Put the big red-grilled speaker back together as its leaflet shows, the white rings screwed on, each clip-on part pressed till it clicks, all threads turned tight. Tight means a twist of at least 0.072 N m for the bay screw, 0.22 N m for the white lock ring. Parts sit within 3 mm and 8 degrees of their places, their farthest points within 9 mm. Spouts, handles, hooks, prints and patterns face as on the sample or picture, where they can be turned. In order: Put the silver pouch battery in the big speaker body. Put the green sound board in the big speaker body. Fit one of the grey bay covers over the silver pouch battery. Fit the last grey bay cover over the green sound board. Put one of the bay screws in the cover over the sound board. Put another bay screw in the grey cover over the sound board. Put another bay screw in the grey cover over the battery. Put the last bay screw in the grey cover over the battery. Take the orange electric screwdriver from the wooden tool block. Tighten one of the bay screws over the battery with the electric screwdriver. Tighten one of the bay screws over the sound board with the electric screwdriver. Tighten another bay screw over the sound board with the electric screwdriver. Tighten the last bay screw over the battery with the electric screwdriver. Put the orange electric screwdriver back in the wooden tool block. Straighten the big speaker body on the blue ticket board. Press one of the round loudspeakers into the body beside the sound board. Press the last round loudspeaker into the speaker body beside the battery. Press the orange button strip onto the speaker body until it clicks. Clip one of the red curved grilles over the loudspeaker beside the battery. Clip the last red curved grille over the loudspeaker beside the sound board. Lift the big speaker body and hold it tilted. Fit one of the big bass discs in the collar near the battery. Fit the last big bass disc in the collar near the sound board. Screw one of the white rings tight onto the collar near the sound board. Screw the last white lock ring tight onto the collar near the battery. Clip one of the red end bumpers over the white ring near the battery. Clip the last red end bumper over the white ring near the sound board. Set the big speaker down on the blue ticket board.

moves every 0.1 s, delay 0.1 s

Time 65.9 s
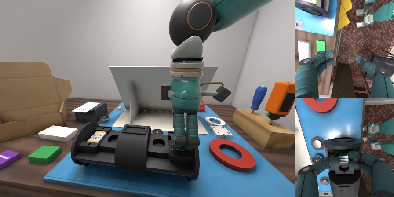C519 R520542303500600500489500401016t500482629i512515631m488514630e584446293 L427523282500600500500500400053t500536646i512465646m488466647e372457231 E491519

R500507501
R500507500
R500506500
hold
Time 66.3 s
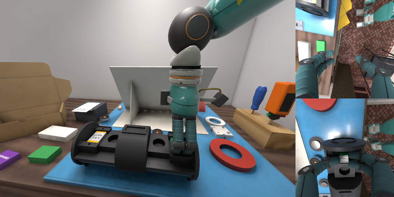C519 R520545303500600500489500401016t500482629i512515631m488514630e583448294 L427523282500600500500500400053t500536646i512465646m488466647e372457231 E491519

hold
hold
Rt500501500i500499500m500499500
Rt500499500i500499500m500499500
Rt500498500i500502500m500502500
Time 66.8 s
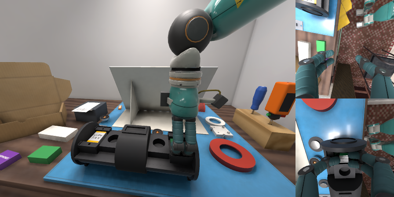C519 R520545303500600500489500401016t500481630i512515631m488514631e583448294 L427523282500600500500500400053t500536646i512465646m488466647e372457231 E491519

Rt500497500i500503500m500503500
Rt500497500i500505500m500505500
Rt500496500i500507500m500507500
Rt500498500
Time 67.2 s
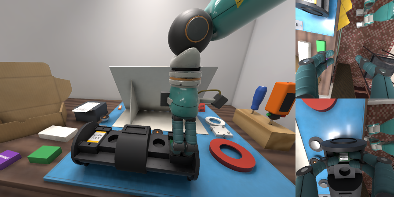C519 R520545303500600500489500401023t500478630i512518631m488518631e583448294 L427523282500600500500500400053t500536646i512465646m488466647e372457231 E491519

hold
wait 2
R500499500
R500497500
R500496500
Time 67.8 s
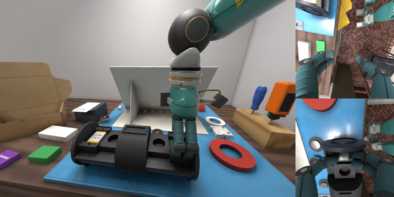C519 R520545303500600500489500401029t500476630i512523631m488523631e583448294 L427523282500600500500500400053t500536646i512465646m488466647e372457231 E491519

hold
hold
hold
R500496499
R500491499
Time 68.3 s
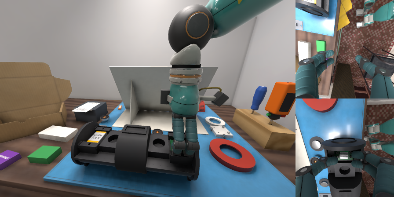C519 R520544303500600500489500401029t500476630i512523631m488523631e584447293 L427523282500600500500500400053t500536646i512465646m488466647e372457231 E491519

R499484500
R499478500
R500475500
R501477500
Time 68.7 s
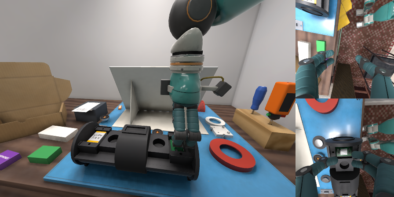C519 R520536303500600500489500401029t500476630i512523631m488523631e586443291 L427523282500600500500500400053t500536646i512465646m488466647e372457231 E491519

R500482500
R500489500
R500495500
hold
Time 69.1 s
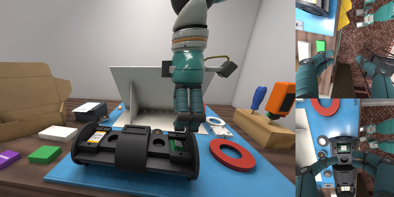C519 R520529303500600500489500401029t500476630i512523631m488523631e587440290 L427523282500600500500500400053t500536646i512465646m488466647e372457231 E491519

hold
B500500501
B500499507
B501497519
B502495533
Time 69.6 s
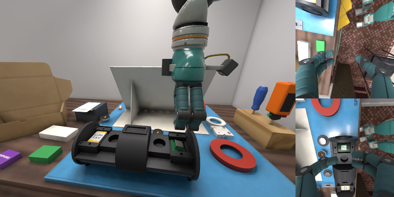C519 R520529303500600500489500401029t500476630i512523631m488523631e587440290 L427523282500600500500500400053t500536646i512465646m488466647e372457231 E491519

B502494546
R500500501 B503493557
B503491564
B503490570
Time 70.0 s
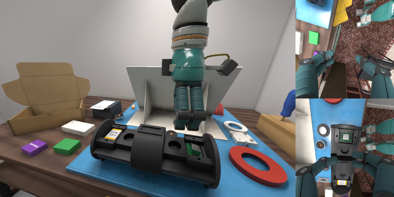C519 R520529303500600500489500401029t500476630i512523631m488523631e585440292 L427523282500600500500500400053t500536646i512465646m488466647e372457227 E491519

B504490573
B504490573
B503491569
B503492564
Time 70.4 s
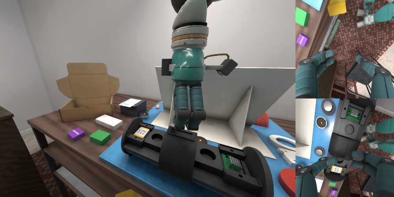C519 R520529303500600500489500401029t500476630i512523631m488523631e585440292 L427523282500600500500500400053t500536646i512465646m488466647e372457227 E491519

B503492556
B502493546
B501495534
B501498521
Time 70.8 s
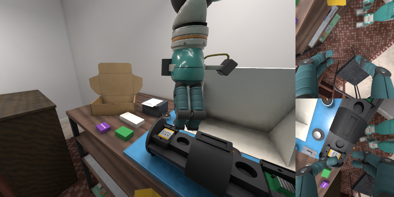C519 R520529303500600500489500401029t500476630i512523631m488523631e586440291 L427523282500600500500500400053t500536646i512465646m488466647e372457229 E491519

hold
hold
hold
hold
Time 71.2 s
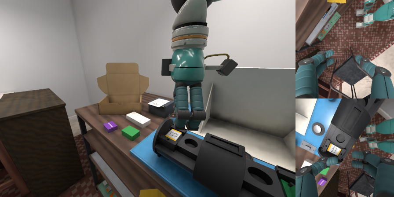C519 R520529303500600500489500401029t500476630i512523631m488523631e587440290 L427523282500600500500500400053t500536646i512465646m488466647e372457231 E491519

hold
hold
R499500501
R497500504500501500500t500497500i500502500m500503500
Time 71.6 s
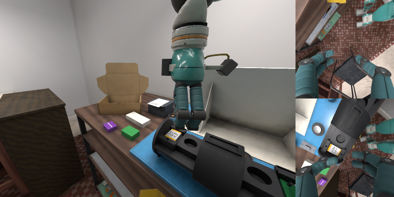C519 R520529303500600500489500401029t500476630i512523631m488523631e587440290 L427523282500600500500500400053t500536646i512465646m488466647e372457231 E491519

R494500508500503500500
R489500517500506500500t500498500m500502500
R483500526500508500500
R478500534500511500500
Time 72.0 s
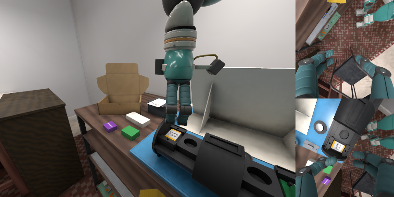C519 R515529310500600500481500402034t500474630i512525631m488525631e581442292 L427523282500600500500500400053t500536646i512465646m488466647e372457231 E491519

R475502541500514500500
R481509545501516500500
R492518545501517500500
R508527541501517500500
